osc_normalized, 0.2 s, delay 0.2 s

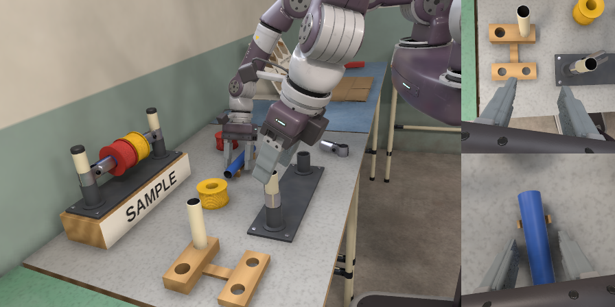R 559 -51 20, 8 36 -93, 98 -22 0, 54. L 406 340 217, 39 -18 -90, -41 -91 1, 56. Base. Camera 341 853 476, 23 -88 -41, -97 -21 -10

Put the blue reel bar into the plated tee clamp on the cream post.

[0.000, 0.001, 0.016, -0.002, 0.003, 0.000, 1.00, 0.000, 0.000, 0.000, 0.000, 0.000, 0.000, -0.20, 0.000, 0.000, 0.000]
